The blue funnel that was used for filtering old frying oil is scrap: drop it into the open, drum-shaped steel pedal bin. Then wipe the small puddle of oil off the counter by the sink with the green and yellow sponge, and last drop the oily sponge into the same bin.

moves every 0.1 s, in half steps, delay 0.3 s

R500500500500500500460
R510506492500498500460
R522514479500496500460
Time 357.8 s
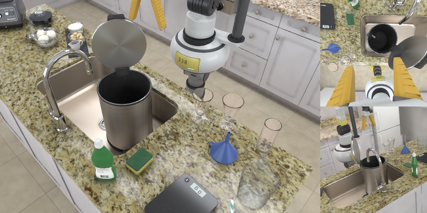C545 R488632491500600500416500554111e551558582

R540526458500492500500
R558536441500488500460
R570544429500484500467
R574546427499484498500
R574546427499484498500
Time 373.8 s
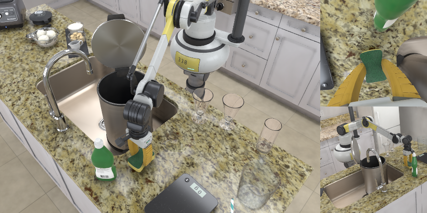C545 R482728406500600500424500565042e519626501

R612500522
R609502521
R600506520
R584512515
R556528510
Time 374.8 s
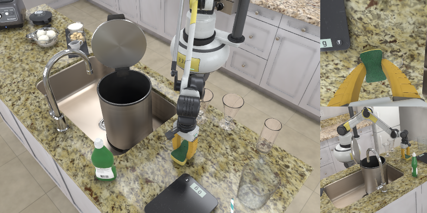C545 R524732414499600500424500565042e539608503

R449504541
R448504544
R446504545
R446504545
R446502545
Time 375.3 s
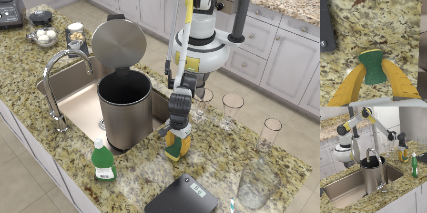C545 R516734421500600499424500565041e535608504

R452502544
R476504540
R502504531
R525504506
R538502482
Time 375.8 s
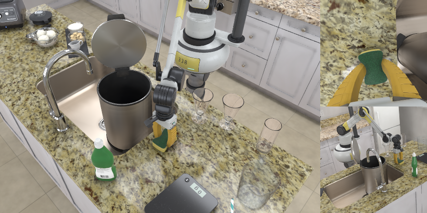C545 R504734432500600499424501565041e529603508

R547502464
R552504456
R552504454
R552504454
R550502455
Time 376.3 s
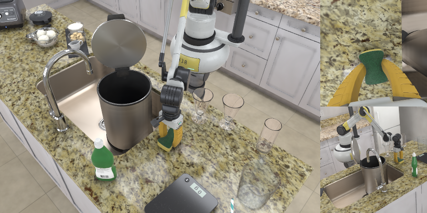C545 R512734430500600500424500565041e532602508

R551504457
R546504473
R538504493
R514502516
R488502532
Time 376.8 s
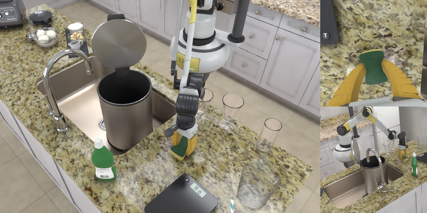C545 R525734420500600501424499565041e538607504

R465502540
R453502542
R448504544
R448504544
R446504545
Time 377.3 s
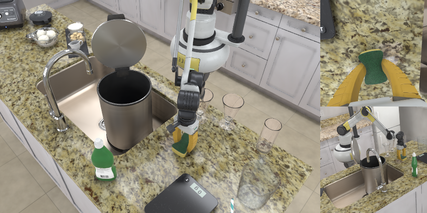C545 R524734426500600500424500565041e539604505

R448502544
R454502537
R464500530
R479486518
R488466508502500499500
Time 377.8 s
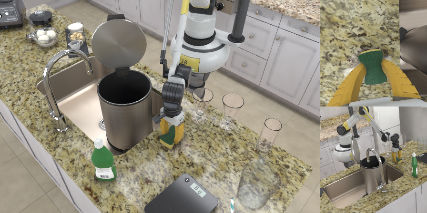C545 R512734436500600499424501565041e532600510

R490438508
R488418513504500499500
R479408520
R469410528502500499500
R458412538501500497500
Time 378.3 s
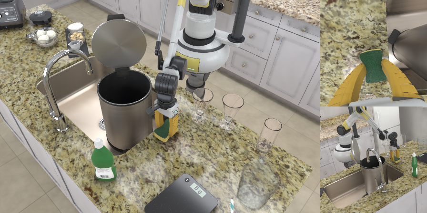C545 R506725441501600501424500565042e530594514

R452416544503500497500
R453430546
R454440544502500499500
R461454535502500499500
R474472524
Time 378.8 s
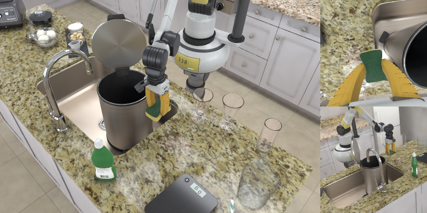C545 R497702450503600503424501565042e530580528

R490490508
R497496503
hold
hold
R491494510
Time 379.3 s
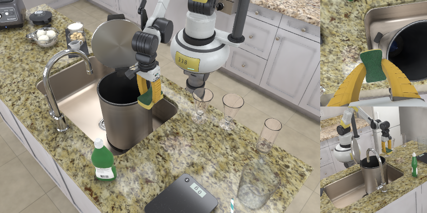C545 R490694456504600504424500565042e529575536

R476486523502500499500
R458478544
R447480559501500497500
R437490569503500497500
R433506570
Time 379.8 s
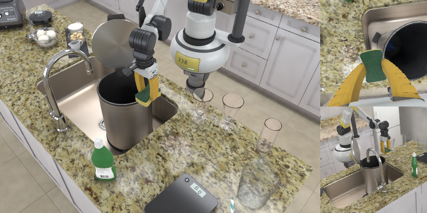C545 R488692458504600504424500565042e528574538

R434524566504500499500
R437540562
R441550557504500499500
R451550547
R465542533
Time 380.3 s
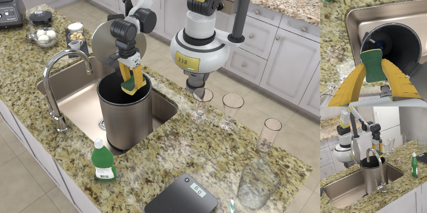C545 R470693477506600506424501565042e523572545

R478528523
R491512510
R497504503
hold
hold
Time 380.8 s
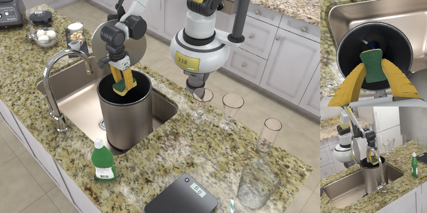C545 R460703486507599507424501565042e514577544

R502500499502500499539
hold
R499500498500500500500
hold
hold
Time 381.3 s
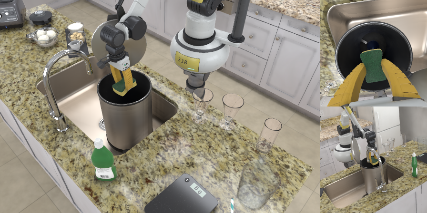C545 R460704487507599508424500565042e514577543

hold
R500498500
R501486497
R504470492
R505448485
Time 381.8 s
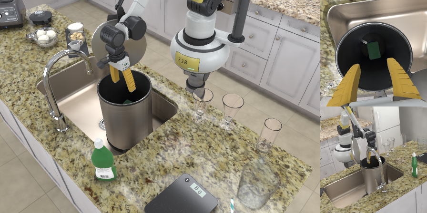C545 R460703486507599508424500565081e514577543

R504430482
R503424480
R504430482
R503446484
R502466489
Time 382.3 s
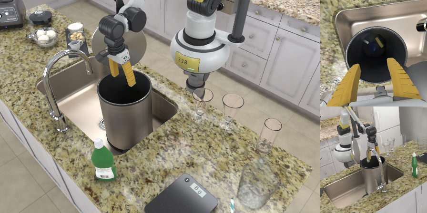C545 R460693484507599508424500565081e518574546

R501484496
hold
hold
hold
hold
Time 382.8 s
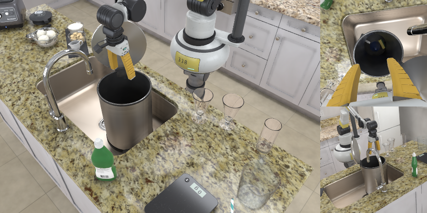C545 R461681480507599508424500565081e521571549

hold
hold
hold
hold
hold
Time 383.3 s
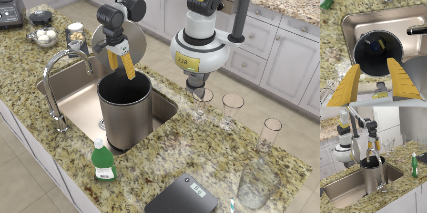C545 R461681480507599508424500565081e522571549

hold
hold
hold
hold
hold
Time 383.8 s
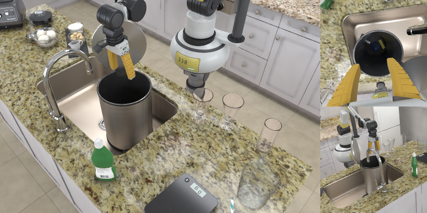C545 R461681480507599508424500565081e522571549

hold
hold
hold
hold
hold
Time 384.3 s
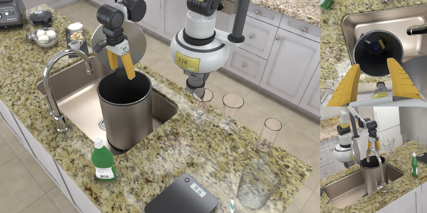C545 R461681480507599508424500565081e522571549

done
